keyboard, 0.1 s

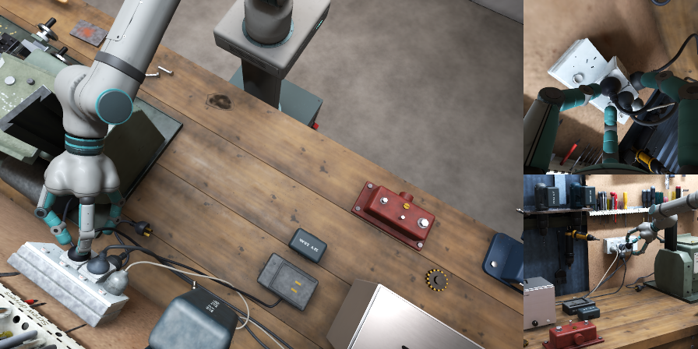R -352 587 35, -22 54 -81, 97 21 -12, 57, tips 0 -27 179, 53 30 179, -23 13 179. Camera 867, 0 96 27, 100 0 0

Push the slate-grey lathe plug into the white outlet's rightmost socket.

> d8 r10 w14 z2
